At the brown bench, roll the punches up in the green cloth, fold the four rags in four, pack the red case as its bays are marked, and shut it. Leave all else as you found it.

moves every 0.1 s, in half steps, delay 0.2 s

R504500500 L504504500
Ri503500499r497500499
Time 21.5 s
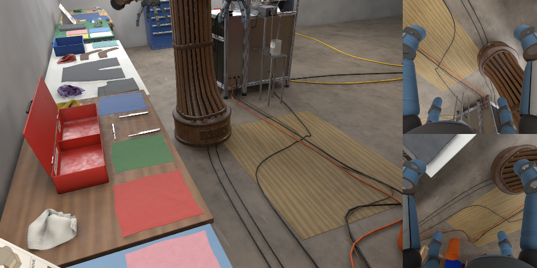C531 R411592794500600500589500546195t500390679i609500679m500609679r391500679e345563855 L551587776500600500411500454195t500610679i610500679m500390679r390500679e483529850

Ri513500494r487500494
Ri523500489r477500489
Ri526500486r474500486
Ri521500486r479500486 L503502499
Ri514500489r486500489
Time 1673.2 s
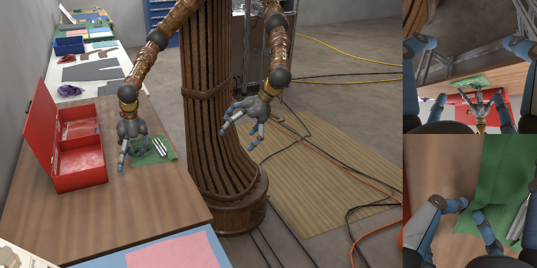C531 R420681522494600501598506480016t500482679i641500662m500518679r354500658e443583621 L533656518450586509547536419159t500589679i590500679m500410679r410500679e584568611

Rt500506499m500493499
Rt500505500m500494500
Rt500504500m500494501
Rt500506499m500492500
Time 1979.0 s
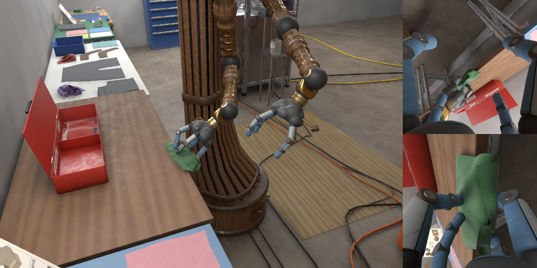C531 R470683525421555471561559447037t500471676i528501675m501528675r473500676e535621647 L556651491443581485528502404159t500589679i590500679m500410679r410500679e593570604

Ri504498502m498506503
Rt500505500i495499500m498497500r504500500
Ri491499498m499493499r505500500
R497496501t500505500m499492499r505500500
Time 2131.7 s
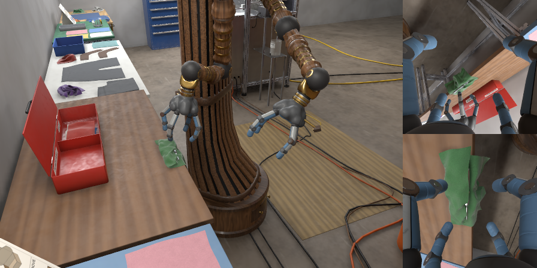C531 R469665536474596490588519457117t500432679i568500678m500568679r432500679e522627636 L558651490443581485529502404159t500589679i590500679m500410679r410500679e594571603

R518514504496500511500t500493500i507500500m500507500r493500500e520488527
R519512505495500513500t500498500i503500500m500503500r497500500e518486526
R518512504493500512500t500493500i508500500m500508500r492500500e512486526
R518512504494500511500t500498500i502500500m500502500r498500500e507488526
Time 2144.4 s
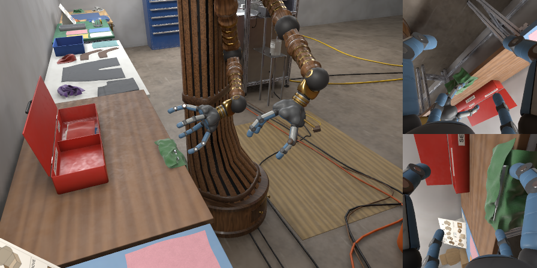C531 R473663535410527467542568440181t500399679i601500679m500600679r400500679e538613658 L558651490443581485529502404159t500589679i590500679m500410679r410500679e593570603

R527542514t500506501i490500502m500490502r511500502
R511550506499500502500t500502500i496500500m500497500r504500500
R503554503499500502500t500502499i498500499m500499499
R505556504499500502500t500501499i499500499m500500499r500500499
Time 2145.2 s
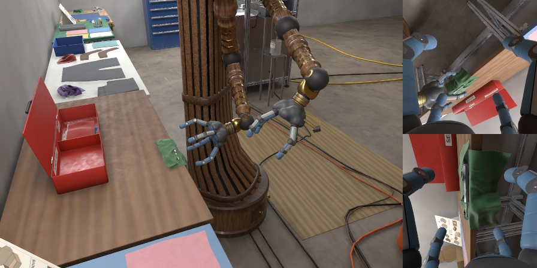C531 R482682538408521466538569439166t500407679i592500679m500592679r408500679e536617653 L558651490443581485529502404159t500589679i590500679m500410679r410500679e593570603

R467528490t500504500i495500500m500496500r504500500
R467526490t500500499i503500499m500504499r497500499
R469516493
R467504492t500499500
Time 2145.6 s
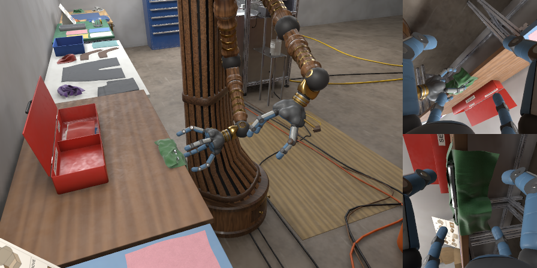C531 R477692536408520466538569439156t500411679i587500679m500586679r413500679e535620648 L558651490443581485529502404159t500589679i590500679m500410679r410500679e593570603

R469498491
R469496491
R469498491
R469498493
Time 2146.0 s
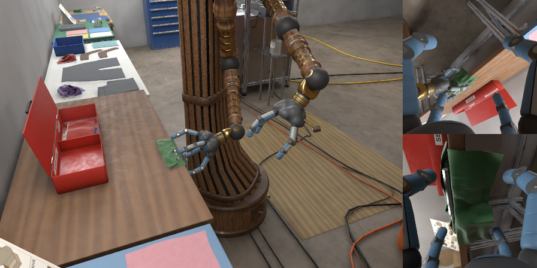C531 R470693534408520466538569439160t500410679i589500679m500589678r411500679e533622645 L558651490443581485529502404159t500589679i590500679m500410679r410500679e594570603

R469498493
R471496491
R481498495
hold
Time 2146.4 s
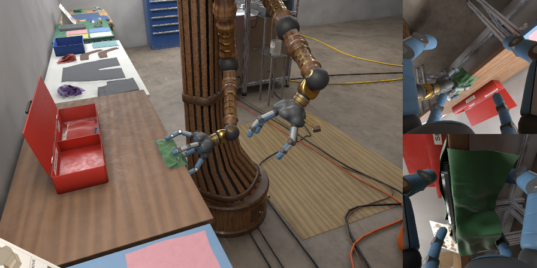C531 R463693531408521466538569439160t500410679i589500679m500589678r411500679e532623644 L558651490443581485529502404159t500589679i590500679m500410679r410500679e594570603

hold
hold
R501492503t500502500i498500500m500498500r502500500
R499486502t500504500i497500500m500496500r503500500e510498502
R499484502i496500501m500495501r504500501
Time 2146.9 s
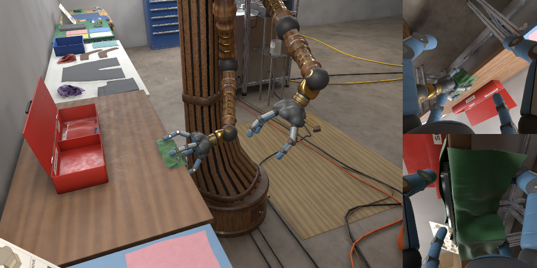C531 R462693531408521466538569439160t500410679i589500679m500589678r411500679e531623643 L558651490443581485529502404159t500589679i590500679m500410679r410500679e594570603

R499484502t500507501i491500501m500491501r509500501
R501484503t500503500i496500500m500497500r504500500
R500486504i496500500m500497500r503500500
R500486504t500501500
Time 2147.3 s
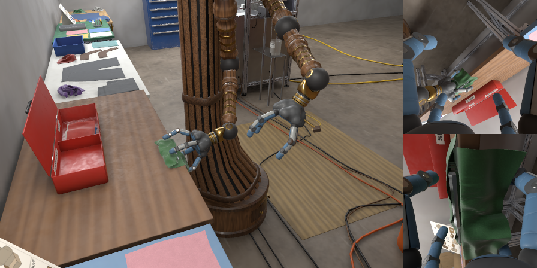C531 R462690531408521466538569439149t500415679i585500679m500584679r415500679e533622644 L558651490443581485529502404159t500589679i590500679m500410679r410500679e594570603

R499484502t500502500i497500500m500497500r503500500
R499484502t500504500
R501484503t500502500m500497500
R511484506t500506500i491500500m500491500r508500500
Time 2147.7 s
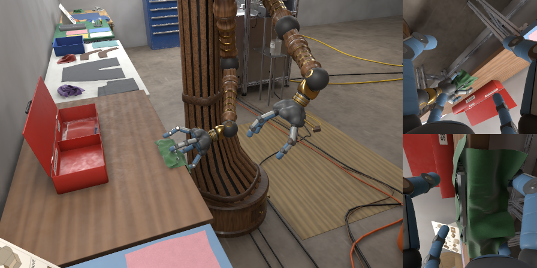C531 R462687531408521466538569439144t500418679i581500679m500581679r419500679e533621646 L558651490443581485529502404159t500589679i590500679m500410679r410500679e593570603

R518486509t500503500i498500500m500498500r502500500
R518490509t500503500i494500500m500494500r505500500
R516492508t500499500i502500500m500503500r498500500
R514492509
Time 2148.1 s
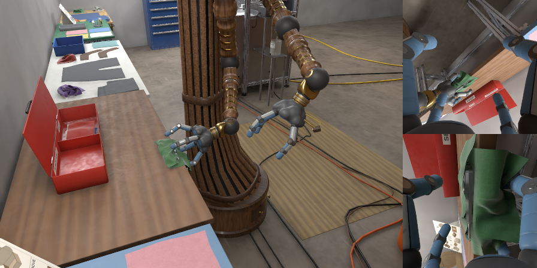C531 R464684532408521466538569439132t500423679i575500679m500575679r425500679e534620648 L558651490443581485529502404159t500589679i590500679m500410679r410500679e593570603

R512492509m500503500
R507488505
R503480503
R501476503
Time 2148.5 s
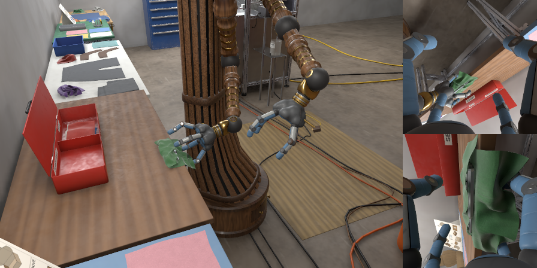C531 R467682533408521466538569439135t500422679i576500679m500577679r423500679e534619649 L558651490443581485529502404159t500589679i590500679m500410679r410500679e593570603

R499478502
R499478502e509496504
R500478504
R502476505
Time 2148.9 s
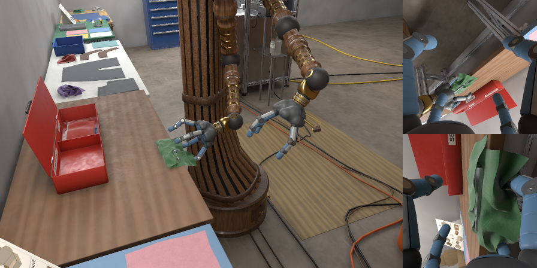C531 R468678533408521466538569439135t500422679i576500679m500577679r423500679e534618651 L558651490443581485529502404159t500589679i590500679m500410679r410500679e593570603

R505476504
R507476505
R505476504
R501476503
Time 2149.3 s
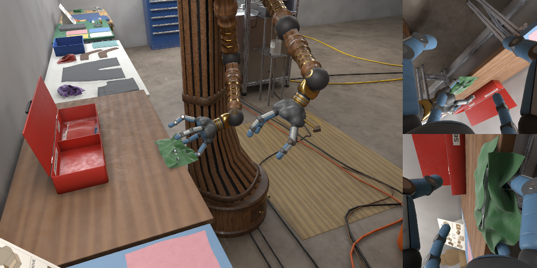C531 R469673533408521466538569439135t500422679i576500679m500577679r423500679e536617653 L558651490443581485529502404159t500589679i590500679m500410679r410500679e593570603

R497476501499500497500
R497476501
R497478501501500498500
R497486501
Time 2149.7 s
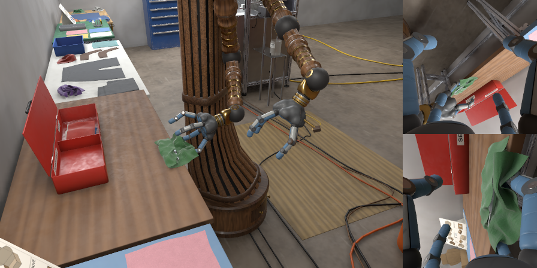C531 R469668533408522466539569439135t500422679i576500679m500577679r423500679e536616655 L558651490443581485529502404159t500589679i590500679m500410679r410500679e593570603

hold
hold
hold
hold
hold
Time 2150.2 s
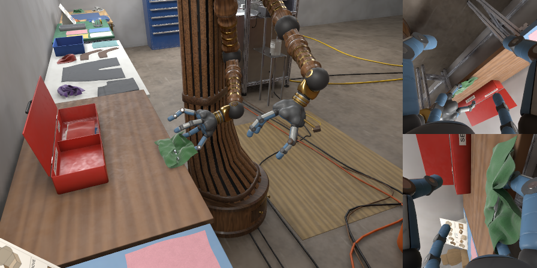C531 R469665533409523466540569439135t500422679i576500679m500577679r423500679e537615656 L558651490443581485529502404159t500589679i590500679m500410679r410500679e593570603

hold
R491494501501500496500
R484488498503500493500e511500498
R482486497503500493500
R482488497504500491500
R479488494502500488500
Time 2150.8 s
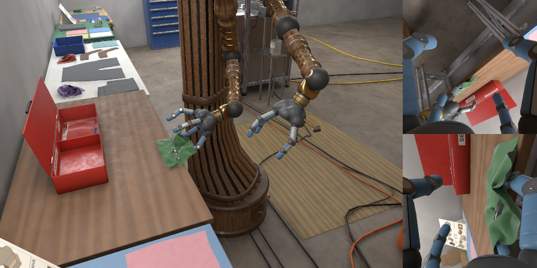C531 R467664533409525467541569440135t500422679i576500679m500577679r423500679e537615656 L558651490443581485529502404159t500589679i590500679m500410679r410500679e593570603

R477490493503500486500
R477492493506500485500
R476492495506500485500
R486494497
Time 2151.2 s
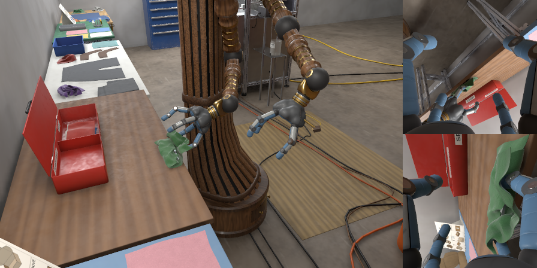C531 R463663531412534467547566442135t500422679i576500679m500577679r423500679e538615655 L558651490443581485529502404159t500589679i590500679m500410679r410500679e593570603

R496496500
hold
hold
hold
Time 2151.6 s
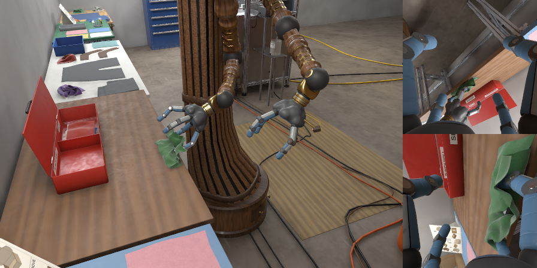C531 R460662530414540468551565444135t500422679i576500679m500577679r423500679e538616654 L558651490443581485529502404159t500589679i590500679m500410679r410500679e593570603

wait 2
R487496500502500494500t500499500i502500500m500502500r499500500
R476494495504500491500t500498500i503500500m500503500r497500500
R472492494504500489500e501512479
R475494493504500489500t500498500i503500500m500503500r497500500
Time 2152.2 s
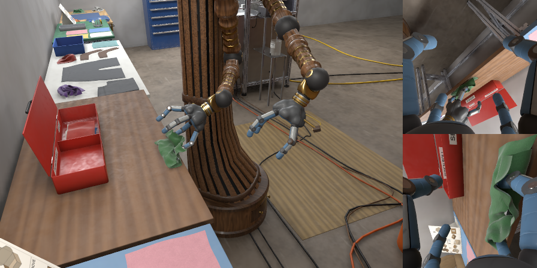C531 R458662530415543469553564444136t500422679i577500679m500578679r423500679e538616653 L558651490443581485529502404159t500589679i590500679m500410679r410500679e593570603

R475494493502500490500t500498500i503500500
R475496493502500490500t500497500i503500500m500503500r497500500
R472498494504500491500t500497500i503500500m500503500
R473500492503500493500r497500500
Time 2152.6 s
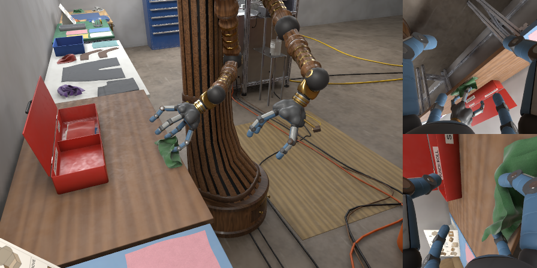C531 R453661528419550470558561446142t500419679i581500679m500581679r420500679e538619650 L558651490443581485529502404159t500589679i590500679m500410679r410500679e594570603

R475502493503500493500t500497500i503500500m500503500r497500500
R477502493503500493500
R477502493503500493500t500497500i504500500m500503500r497500500
R478502496502500494500
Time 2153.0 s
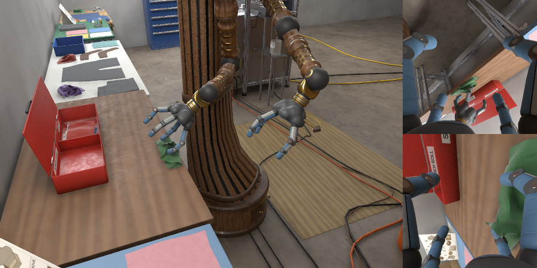C531 R447662525422556471561559447148t500416679i584500679m500584679r416500679e535621645 L558651490443581485529502404159t500589679i590500679m500410679r410500679e594570603

R485500499
hold
R499500502
hold
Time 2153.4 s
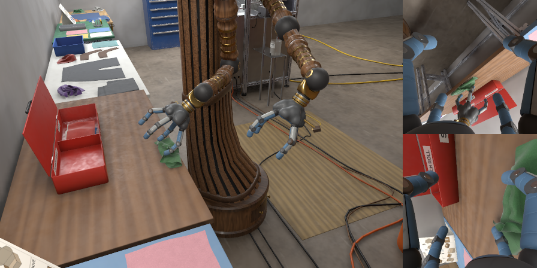C531 R444663524424558472563558448153t500414679i587500679m500586679r414500680e533623642 L558651490443581485529502404159t500589679i590500679m500410679r410500679e594570603

hold
R493500502501500498500t500498500i502500500m500503500r497500500
R487500500501500496500
R486500497t500495500i504500500m500505500r495500500
R486500497499500497500t500497500i502500500m500502500r498500500
